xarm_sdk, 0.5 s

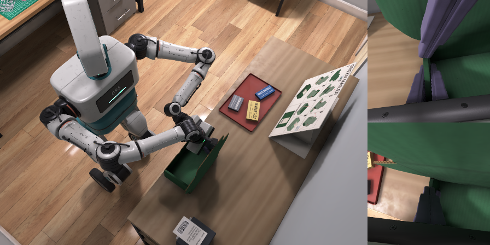R 560 125 86, 24 37 -90, 7 -93 -36, 0. L 549 128 30, 81 2 -58, 3 -100 0, 10. Base. Camera 795 -418 1348, -28 39 -88, 79 62 2
right.set_servo_cartesian([559.8, 125.5, 85.5, -157.9, -14.5, -1.3])
right.set_gripper_position(0)
left.set_servo_cartesian([549.3, 127.8, 29.9, 179.7, -54.4, 1.9])
left.set_gripper_position(68)
base.move(0.0, 0.0, 0.0)

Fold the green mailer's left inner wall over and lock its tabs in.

right.set_servo_cartesian([537.5, 104.0, 105.8, -159.4, -13.0, -2.1])
right.set_gripper_position(266)
left.set_servo_cartesian([549.3, 127.9, 26.9, 180.4, -54.1, 1.2])
left.set_gripper_position(468)
base.move(0.1, 0.0, 0.0)
